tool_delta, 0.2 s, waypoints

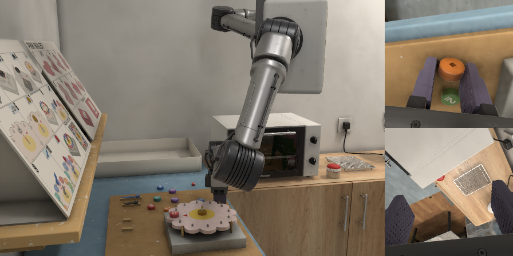R 451 54 1896, 0 100 0, 27 0 96, 94. L 86 511 1185, 0 100 0, -14 0 -99, 31. Base. Camera 542, 0 21 98, 100 1 0

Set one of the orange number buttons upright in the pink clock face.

R500500500 L500500500500500500485
